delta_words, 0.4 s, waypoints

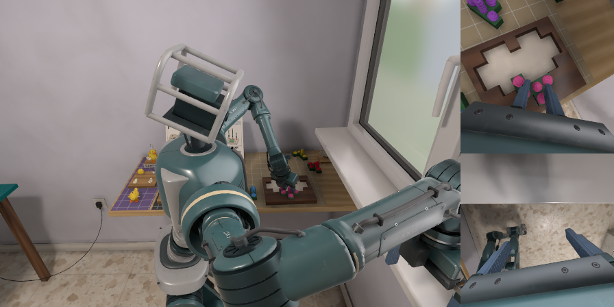R 293 445 304, 0 100 0, 19 0 -98, 110. L 221 745 1010, 32 88 36, 75 0 -66, 29. Base. Camera 799, -3 48 88, 100 6 0

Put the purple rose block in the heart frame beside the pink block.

L left 2 up 50 away 25 tipnear 1 cw 2 tipleft 1 open 12 B500500500
